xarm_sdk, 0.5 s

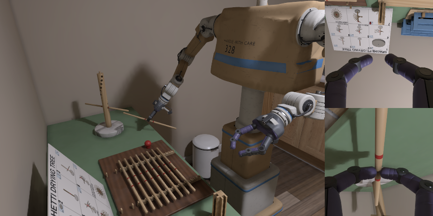R 340 -449 80, 56 -25 -79, 62 76 20, 4, tips 0 -11 130, 0 9 130. L 359 255 284, 89 -12 -44, 7 99 -11, 18, tips 0 17 146, 0 -17 146. Base. Camera 792 621 654, -42 -82 -39, -88 48 -5
right.set_servo_cartesian([340.4, -448.6, 79.7, 165.8, 35.6, 132.5])
right.set_gripper_position(27)
right.move_thumb(0.0, -11.5, 129.8)
right.move_index(0.0, 9.2, 130.4)
left.set_servo_cartesian([358.9, 255.4, 284.2, -166.1, 63.0, -171.8])
left.set_gripper_position(122)
left.move_thumb(0.0, 17.4, 145.6)
left.move_index(0.0, -17.3, 146.5)
base.move(0.0, 0.0, 0.0)

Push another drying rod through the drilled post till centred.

right.set_servo_cartesian([350.6, -455.5, 147.6, 150.9, 33.1, 123.9])
right.set_gripper_position(0)
right.move_thumb(0.0, -8.4, 128.5)
right.move_index(0.0, 3.7, 127.5)
left.set_servo_cartesian([358.9, 255.3, 284.3, -166.0, 63.0, -171.7])
left.set_gripper_position(125)
left.move_thumb(0.0, 17.7, 145.7)
left.move_index(0.0, -17.7, 146.2)
